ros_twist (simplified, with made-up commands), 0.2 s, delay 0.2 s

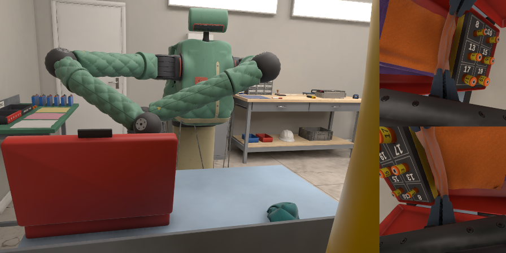R 781 -469 115, 10 -44 -89, 1 90 -44, 3. L 655 -469 114, 29 -43 -85, -2 -89 45, 3. Base. Camera 1623 -450 504, -95 23 -22, 22 97 4

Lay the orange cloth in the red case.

right_twist: {linear: {x: 0.007, y: 0.074, z: -0.055}, angular: {x: 0.02, y: -0.04, z: 0.01}}
right_gripper: {position: 0.001}
left_twist: {linear: {x: 0.007, y: 0.073, z: -0.056}, angular: {x: 0.01, y: -0.01, z: 0.01}}
left_gripper: {position: 0.001}
cmd_vel: {linear: {x: 0.000, y: 0.000}, angular: {z: 0.00}}
